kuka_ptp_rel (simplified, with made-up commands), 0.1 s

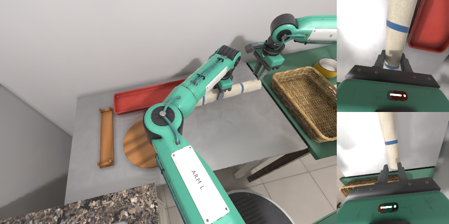R joints 104 39 -104 93 -79 85 -30, 633 -210 942, 0 0 -100, 99 -13 0, 27. L joints 90 8 -94 71 91 -86 -35, 660 -35 868, 0 0 -100, 99 -14 0, 41. Torso joints 547. Camera 274 323 1477, 53 -15 -84, -37 -93 -7

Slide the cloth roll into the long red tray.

R: PTP_REL {A1 1.89, A2 1.88, A3 -0.48, A4 3.41, A5 0.91, A6 0.34, A7 1.38}
R: GRIP(35.0)
L: PTP_REL {A1 0.43, A2 1.50, A3 0.40, A4 -0.63, A5 0.27, A6 -0.65, A7 -2.41}
L: GRIP(31.8)
